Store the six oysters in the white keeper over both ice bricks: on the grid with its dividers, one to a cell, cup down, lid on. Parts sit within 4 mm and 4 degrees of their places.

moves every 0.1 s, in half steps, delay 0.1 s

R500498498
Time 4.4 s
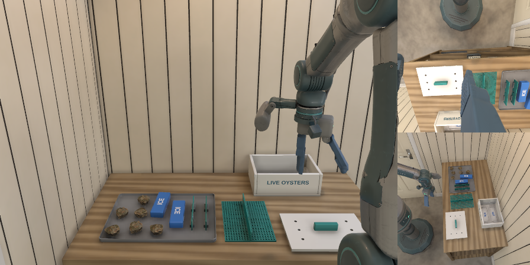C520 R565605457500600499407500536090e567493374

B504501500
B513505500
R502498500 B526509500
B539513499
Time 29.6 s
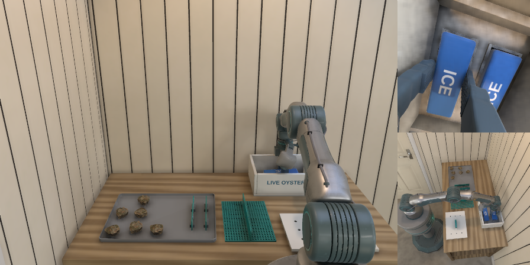C520 R589681591504600500498500400049e578584500

R500502496500500504500
R502504496501500506500
R502504498501500506500
R502502498
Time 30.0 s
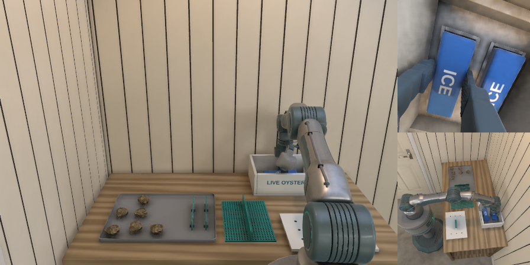C520 R588682591501600500498500400049e579585500

hold
hold
R502500496500500500510
R502500496500500500503
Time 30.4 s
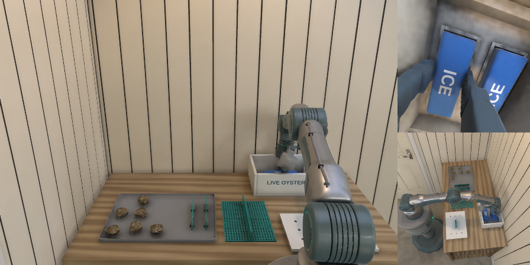C520 R588682591500600500499500400049e580586501

hold
R500498502502500498500
hold
R501496494
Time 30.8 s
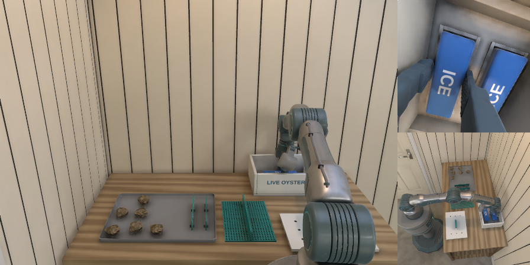C520 R588683591500600500498500400052e580586501

hold
R502496496
hold
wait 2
R502478496
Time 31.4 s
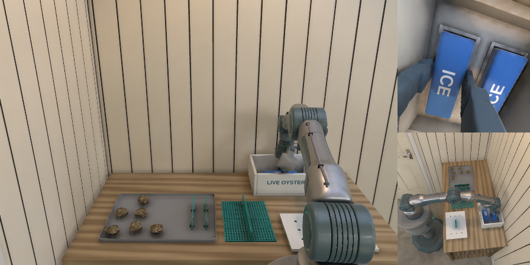C520 R588683591500600500499500400052e580586501

R502460496
R502444496
R500438496
R500422496
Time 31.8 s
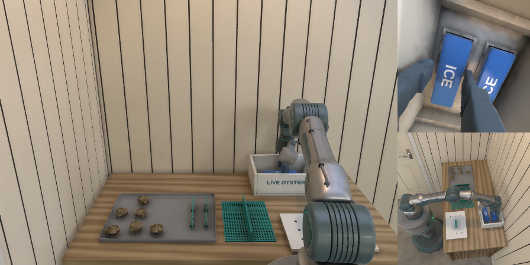C520 R588675591500600500499500400052e580582499

R497410494500502500500
R487412479506510499500
R473430459512518501491
R456450439518530502500
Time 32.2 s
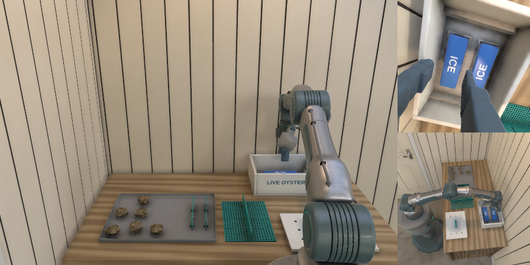C520 R586658588500600503494503400052e579571495

R447468428523540503485
R442480422523548507500
R442488420522554513494
R442496420516558518500
